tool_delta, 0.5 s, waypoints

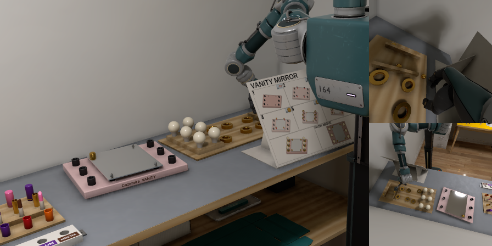R 258 578 1791, -1 100 0, 98 1 21, 32, tips 15 23 124, 24 70 125, 7 71 125, -9 40 66, -22 39 60. Base. Camera 677, -2 32 95, 100 7 0

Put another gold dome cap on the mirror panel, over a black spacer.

R511590532500499539501t500499500m500500500r500500500l500500500 B500500500
